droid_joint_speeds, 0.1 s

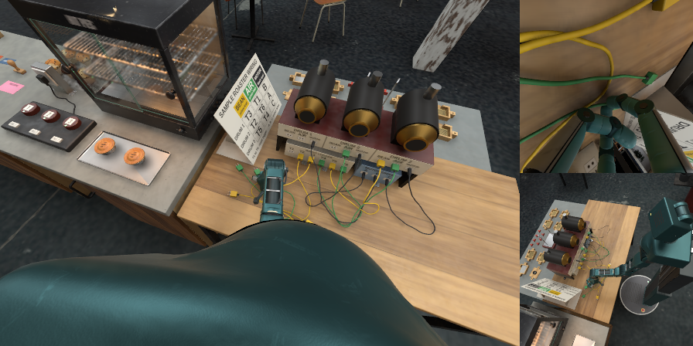R joints -14 17 69 0 -85 -31, 523 164 13, 45 46 -77, 54 54 64, 14, tips 0 29 104, 8 4 150, -7 4 149. Torso joints 834. Base. Head 19 60. Camera 93 22 852, 47 16 -87, 33 -94 0

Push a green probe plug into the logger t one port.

[0.05, -0.01, 0.03, 0.00, -0.02, -0.05, 0.90, 0.000, 0.000, 0.000, 0.000, 0.000, 0.000, 0.000, 0.000, 0.000, 0.000, 0.000, 0.000, 0.00, 0.00, 0.00]
